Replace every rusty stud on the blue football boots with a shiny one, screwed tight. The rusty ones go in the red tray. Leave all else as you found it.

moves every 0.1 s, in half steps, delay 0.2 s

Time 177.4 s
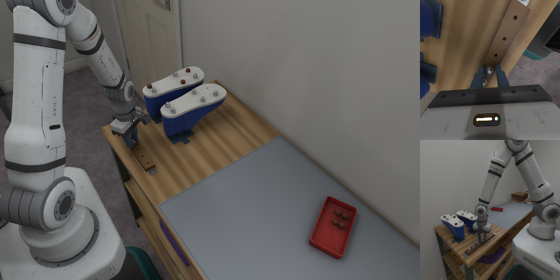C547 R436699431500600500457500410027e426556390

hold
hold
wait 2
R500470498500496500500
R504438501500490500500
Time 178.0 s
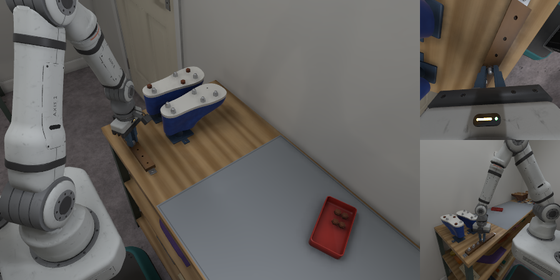C547 R436699431500600500457500410016e426556390

R515416509500480500500
R529412518500470500500
R540410524500464500500
R546412527500462500500
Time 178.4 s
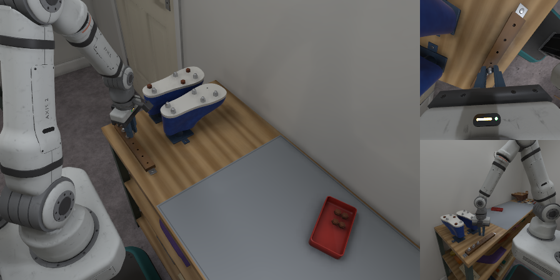C547 R438688431500600500465500406016e424551381

R551416532500462498500
R558424536500464498500
R567442542498464500500
R576460547500462500500
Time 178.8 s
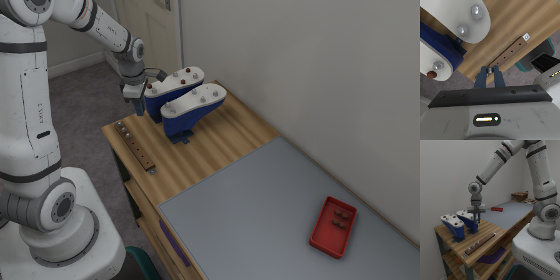C547 R449666439500600500496500400016e425547372

R583480553500462500500
R587492554500464500500
R587500556500464498500
R587500556500462498500
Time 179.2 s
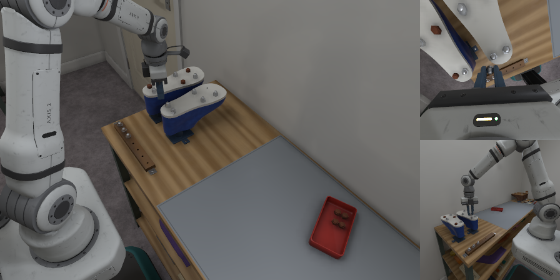C547 R463659448499600500520500402016e431549376

R587498554500462498500
R587500554502464500500
R585502553502464500500
R580502550500466498500
